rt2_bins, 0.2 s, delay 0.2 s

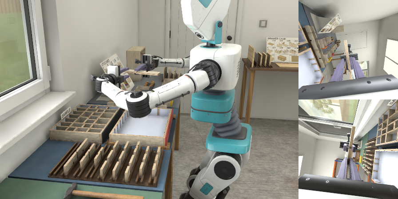R 456 -10 302, 0 100 -1, 0 -1 -100, 9. L 499 36 302, 0 -100 0, 0 0 100, 30. Base. Camera -151 1438 666, 33 -89 -32, -94 -35 0

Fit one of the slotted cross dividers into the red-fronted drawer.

0 127 129 127 128 128 128 255 128 131 128 128 128 128 194 128 128 128
